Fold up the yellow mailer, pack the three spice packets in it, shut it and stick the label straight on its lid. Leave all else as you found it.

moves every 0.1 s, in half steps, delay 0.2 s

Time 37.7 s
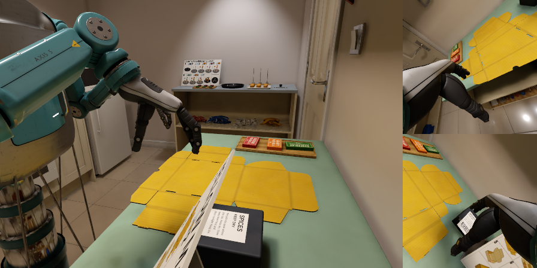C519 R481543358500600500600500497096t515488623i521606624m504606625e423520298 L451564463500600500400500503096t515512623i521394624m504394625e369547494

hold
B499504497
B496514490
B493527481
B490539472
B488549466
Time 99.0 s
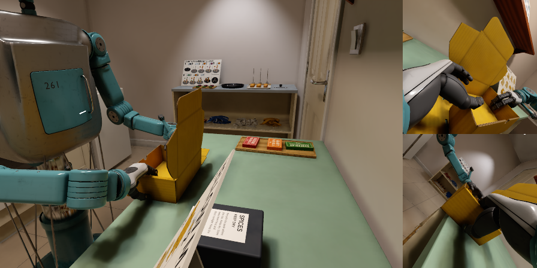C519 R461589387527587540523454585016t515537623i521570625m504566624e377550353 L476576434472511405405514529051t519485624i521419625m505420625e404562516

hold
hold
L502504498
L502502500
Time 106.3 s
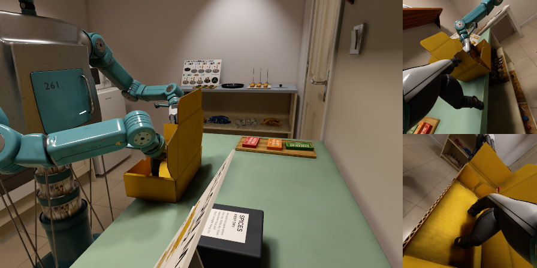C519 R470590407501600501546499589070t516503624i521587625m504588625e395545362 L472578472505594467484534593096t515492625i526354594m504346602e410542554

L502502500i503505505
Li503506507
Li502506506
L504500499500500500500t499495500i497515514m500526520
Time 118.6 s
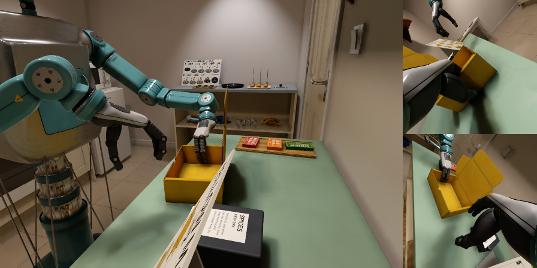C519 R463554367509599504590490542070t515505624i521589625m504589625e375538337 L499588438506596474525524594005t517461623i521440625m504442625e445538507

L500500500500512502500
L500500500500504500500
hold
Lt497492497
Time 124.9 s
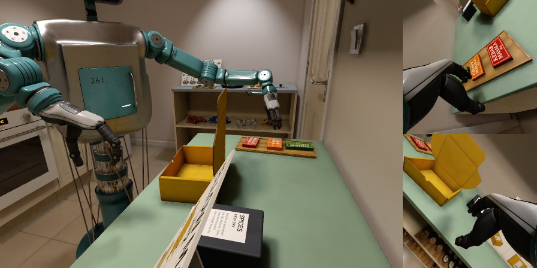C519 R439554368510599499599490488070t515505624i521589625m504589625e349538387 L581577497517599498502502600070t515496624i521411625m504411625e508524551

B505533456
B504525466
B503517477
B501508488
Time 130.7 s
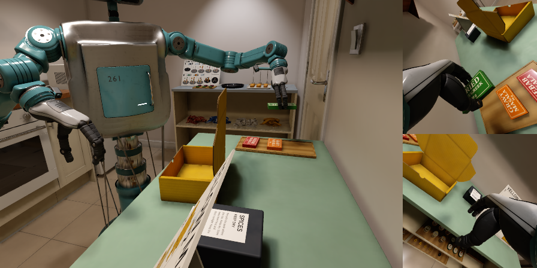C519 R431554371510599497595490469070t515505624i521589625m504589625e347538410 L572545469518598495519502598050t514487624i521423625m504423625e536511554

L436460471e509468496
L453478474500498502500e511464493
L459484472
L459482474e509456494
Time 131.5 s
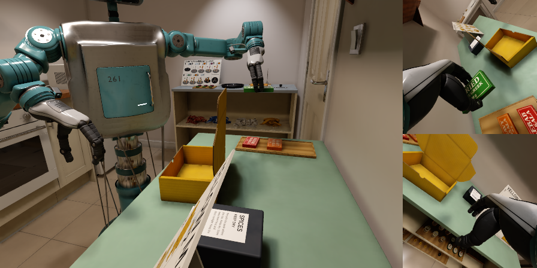C519 R431554371510599497595490469070t515505624i521589625m504589625e347538410 L547529458517598495515502599050t514487624i521423625m504423625e539496554

L398458437500496500500e512550379
L389456435500496498500e508524363
L386456431500496500500e500506351
L388458431498496500500
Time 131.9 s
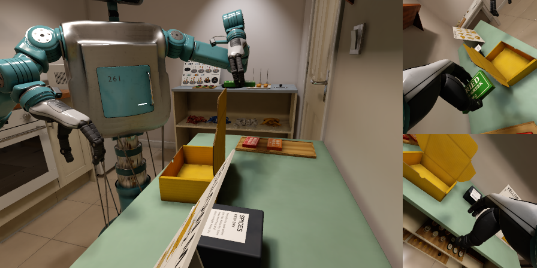C519 R431554371510599497595490469070t515505624i521589625m504589625e347538410 L527521445517599496513502599050t514487624i521423625m504423625e542510533

L391462432498496500500e478472366
L406490439498496500500e478466400
L433538445500496500500e478496437
L454582451500496502500
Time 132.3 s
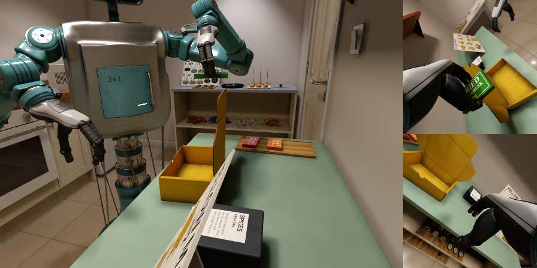C519 R431554371510599497595490469070t515505624i521589625m504589625e347538410 L503513431517598496510502600050t514487624i521423625m504423625e540508502

L468606456498496502500
L474618459
L477624460498498500500
L477626460498496500500
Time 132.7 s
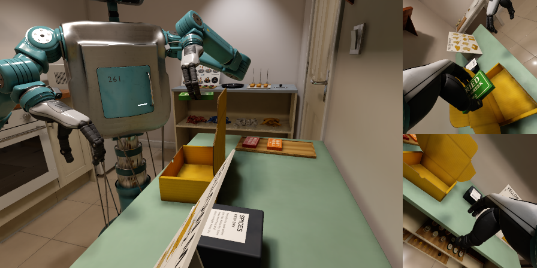C519 R431554371510599497595490469070t515505624i521589625m504589625e347538410 L493531421517598497506502600050t514487624i521423625m504423625e535513493

L477626460498496500500
L482602467
L492556483500498500500
hold
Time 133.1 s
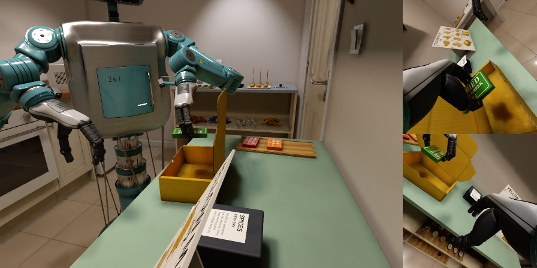C519 R431554371510599497595490469070t515505624i521589625m504589625e347538410 L488556412517598497504502600050t514487624i521423625m504423625e528526492

hold
hold
L518536498
L532570497
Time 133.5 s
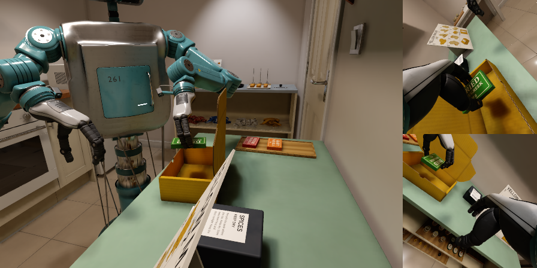C519 R431554371510599497595490469070t515505624i521589625m504589625e347538410 L488560411517598497503502600050t514487624i521423625m504423625e525529492

L531586499
L518582498
L510578498t501475496
L506570499
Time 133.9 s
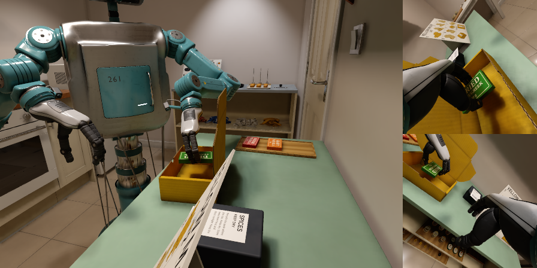C519 R431554371510599497595490469070t515505624i521589625m504589625e347538410 L493574410517598497503502600050t514487624i521423625m504423625e525533497

L506556499
L502542500
L500522500
L500506500
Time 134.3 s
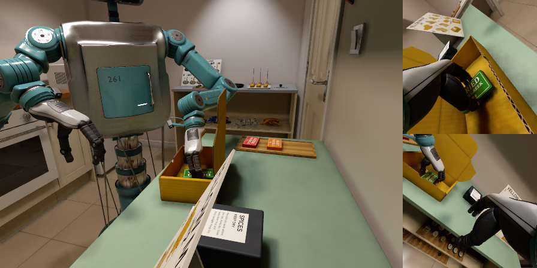C519 R431554371510599497595490469070t515505624i521589625m504589625e347538410 L494588410517598497503502600050t514488624i521423625m504423625e522538499

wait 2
Lt500487499i500508499m500504500
Lt500501500i500501500m500501500
Li500499500m500499500
Lt500501500i500498500m500498500
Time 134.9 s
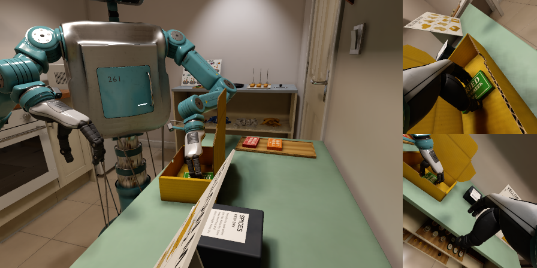C519 R431554371510599497595490469070t515505624i521589625m504589625e347538410 L494590410517598497503502600051t514489624i521423625m504422626e522539500

Li500497500m500497500
Lt500501500i500497500m500497500
Lt501507500i500490500m500492500
Lt502511500i500488500m500489500
Lt502510500
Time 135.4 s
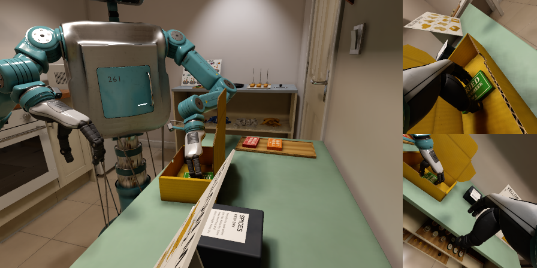C519 R431554371510599497595490469070t515505624i521589625m504589625e347538410 L494590410517598497503502600058t514491624i521419626m504419626e522539500

Lt501504500
Lt500498500
hold
L498478500t500497500m501500500
L494440501
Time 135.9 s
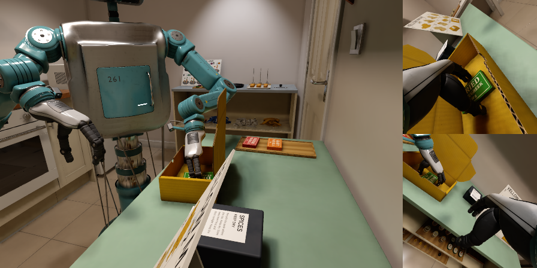C519 R431554371510599497595490469070t515505624i521589625m504589625e347538410 L494590410517598497503502600078t515501624i521408626m503409626e522539500

L492414502
L488406503
L482408504e513468475
L470410505e507468468
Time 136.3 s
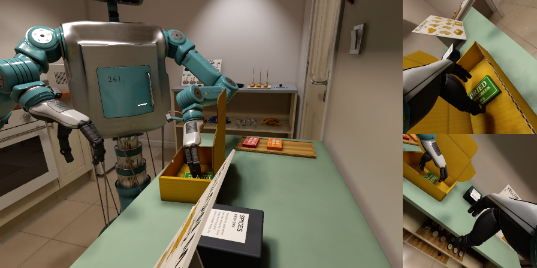C519 R431554371510599497595490469070t515505624i521589625m504589625e347538410 L493579410517598497503503600075t516498624i521408626m504408626e524536499

L485406514
L519392529
L548382539
L556378541
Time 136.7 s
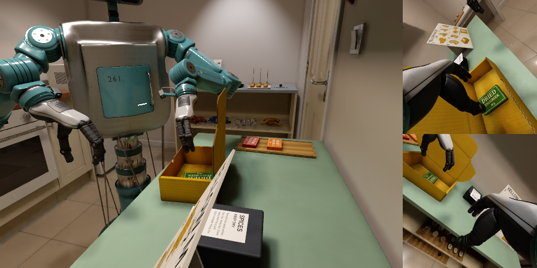C519 R431554371510599497595490469070t515505624i521589625m504589625e347538410 L489559412517598497503503600075t516498624i521408626m504408626e526529493

L556378541
L556376541
L563388545500496500500
L573408551500492502500
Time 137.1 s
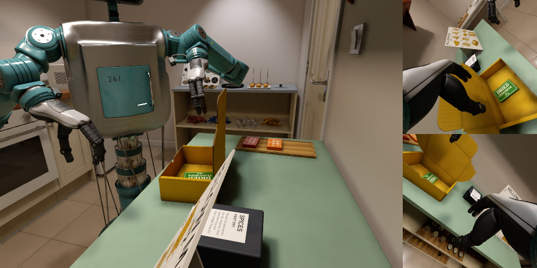C519 R431554371510599497595490469070t515505624i521589625m504589625e347538410 L500534420517598497503503600075t516498624i521408626m504408626e535517497

L588440562500486502500
L602472574500478502500
L610494580499472504500e522476624
L612500582499470504500
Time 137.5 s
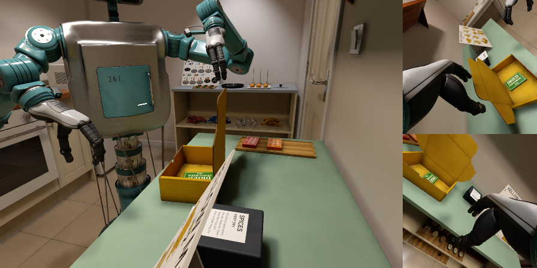C519 R431554371510599497595490469070t515505624i521589625m504589625e346538410 L515514431517599497498503600075t516498624i521408626m504408626e541507507

L612502582499470504500
L608508578498470502500
L593530567497466503500
L573564553497460505500
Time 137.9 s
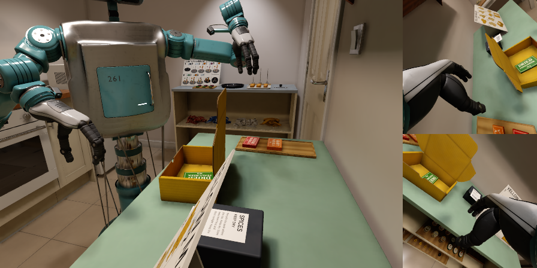C519 R431554371510599497595490469070t515505624i521589625m504589625e346538410 L538514448514599499477504597075t516498624i521408626m504408626e544501534

L558594540497456505500
L548612532497452505500
L541620530497450507500
L541622530495450507500
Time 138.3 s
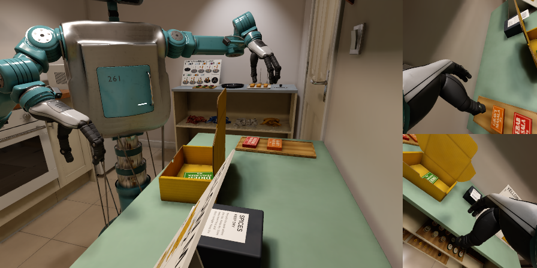C519 R431554371510599497595490469070t515505624i521589625m504589625e346538410 L555526461511599501450505587075t516498624i521408626m504408626e540491554

L541622530495450505500
L539622528497450505500
L539622528497450505500
L541622528497450505500
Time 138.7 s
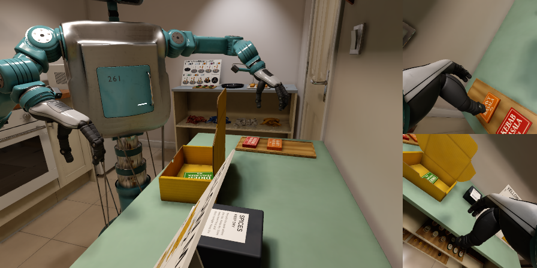C519 R431554371510599497595490469070t515505624i521589625m504589625e347538410 L564552467505600501422503563075t516498624i521408626m504408626e539492555

L531596522497462503500
L513548511498482502500
L502512502500494500500
hold
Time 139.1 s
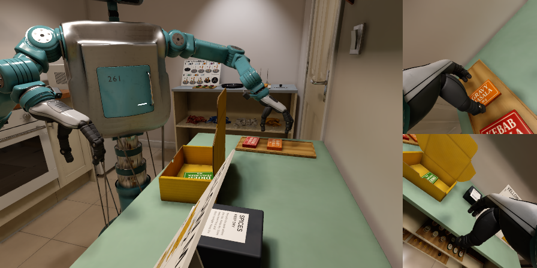C519 R431554371510599497595490469070t515505624i521589625m504589625e347538410 L572576473501600500406501534075t516498624i521408626m504408626e539505551

hold
L500524500e501506496
L500548500
L500556500
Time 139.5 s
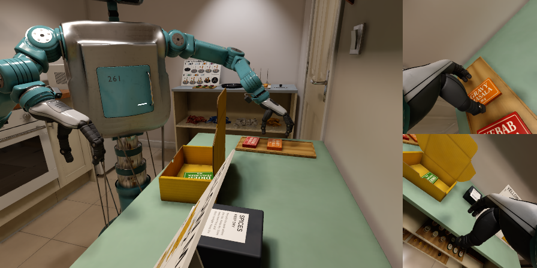C519 R431554371510599497595490469070t515505624i521589625m504589625e347538410 L572577473501600500405501531075t516498624i521408626m504408626e539506551

L500550502
L498530502
L498512500
hold
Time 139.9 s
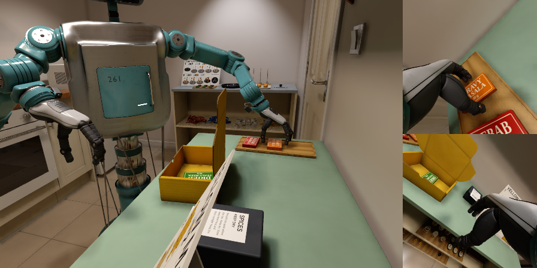C519 R431554371510599497595490469070t515505624i521589625m504589625e347538410 L572587473501600500405501531075t516498624i521408626m504408626e538511549

L500500500
Lt500497500i500502500m500503500
Lt500495500i500504500m500505500
Li500504500
Lt499495500i500504500m500505500
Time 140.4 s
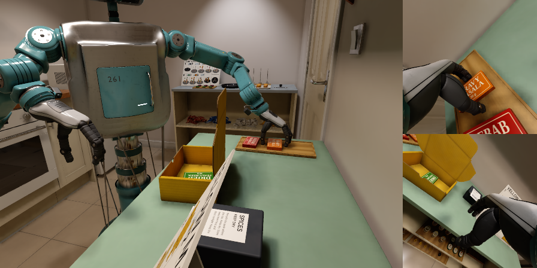C519 R431554371510599497595490469070t515505624i521589625m504589625e347538410 L572589473501600500405501531074t516497624i521409626m504409625e538512549

Lt499496500i500504500m500505500
Lt500496500i500504500m500505500
Lt500496500i500504500m500505500
Lt500496500i500505500m500505500
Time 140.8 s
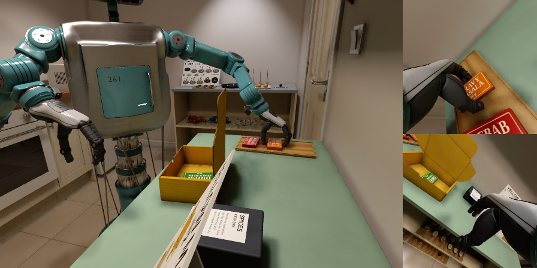C519 R431554371510599497595490469070t515505624i521589625m504589625e347538410 L572589473501600500405501531063t515492624i521414625m504415625e538512549

Lt500496500i500505500m500505500
Lt500501500i500505500m500501500
Li500505500
Lt500494500i500503500m500502500
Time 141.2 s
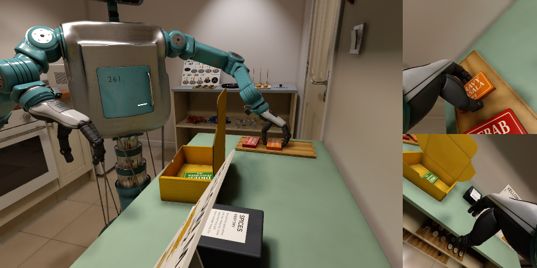C519 R431554371510599497595490469070t515505624i521589625m504589625e347538410 L572589473501600500405501531054t515489624i521420626m504420626e538512549

Lt501483499i500507499m500505499
Lt502475496i500512498m500508498
Lt502475496i500514498m500508498
Lt502475495i500516497m500510498
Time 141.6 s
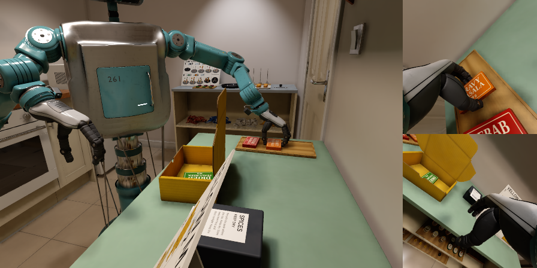C519 R431554371510599497595490469070t515505624i521589625m504589625e347538410 L572589473501600500405501531051t515487625i521422626m504421625e538512549

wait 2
L498466498500502500500
L492428493500504500500
L482398485500512500500
L470386478500520500500
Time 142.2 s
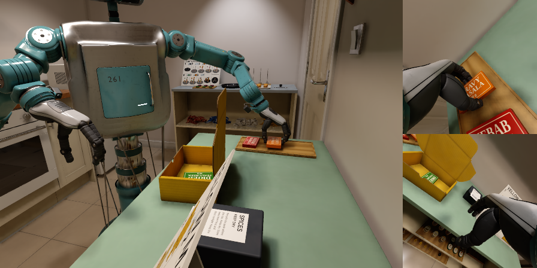C519 R431554371510599497595490469070t515505624i521589625m504589625e347538410 L572584473501600500405501532050t516487624i521422625m504422625e538511549

L463378473500524500500
L461376472500524500500
L461374472500524502500
L461374472500526502500
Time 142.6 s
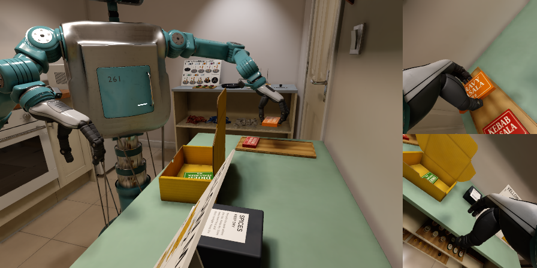C519 R431554371510599497595490469070t515505624i521589625m504589625e347538410 L566560468501600499411501545050t516487624i521422625m504422625e540499552

L461374470500526502500
L461376470500526500500
L458384466500526500500e515520449
L449396462500524502500e519524428
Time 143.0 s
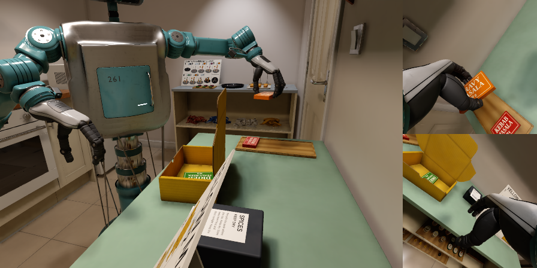C519 R431554371510599497595490469070t515505624i521589625m504589625e347538410 L557533462501600499421501561050t516487624i521422625m504422625e541495552

L431428448500524502500
L413464433500526500500
L401488424500526500500
L394496421500524500500e498508390
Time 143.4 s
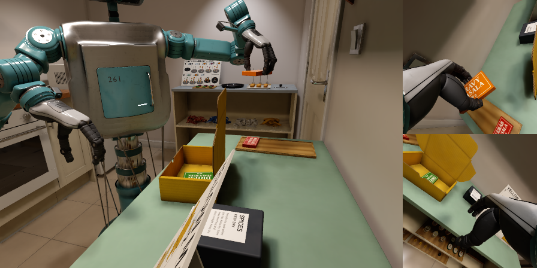C519 R431554371510599497595490469070t515505624i521589625m504589625e347538410 L544514453500600499433501574050t516487624i521422625m504422625e544500537

L392500420500524500500e494484399
L392500420500524500500e488478400
L392500420500526502500e482476400
L394500419500526502500e471484398
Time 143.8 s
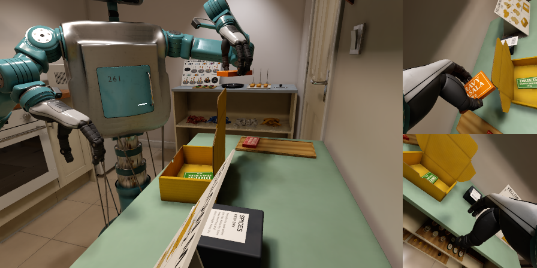C519 R431554371510599497595490469070t515505624i521589625m504589625e347538410 L522513436501600499448501585050t516487624i521422625m504422625e544502514

L394500421498524500500e461492398
L397504423498524500500e454500406
L414526437498524500500e460512433
L439554454498524502500
